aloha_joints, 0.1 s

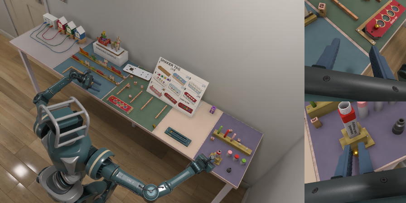R joints 60 87 -54 66 -86 37 -9, 521 -717 70, 80 -24 -54, -28 -96 1, 13. L joints 47 58 -27 99 -81 69 -31, 537 252 75, 45 -69 -57, -84 -55 0, 55. Torso joints 245. Base. Camera -359 -724 1518, 55 31 -77, 57 -82 8
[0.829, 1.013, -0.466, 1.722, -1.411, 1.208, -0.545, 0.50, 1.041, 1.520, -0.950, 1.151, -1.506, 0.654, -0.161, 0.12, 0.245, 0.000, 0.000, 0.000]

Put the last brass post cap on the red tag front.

[0.829, 1.013, -0.466, 1.722, -1.411, 1.208, -0.545, 0.50, 1.019, 1.579, -0.943, 1.317, -1.434, 0.657, -0.180, 0.00, 0.245, 0.000, 0.000, 0.000]
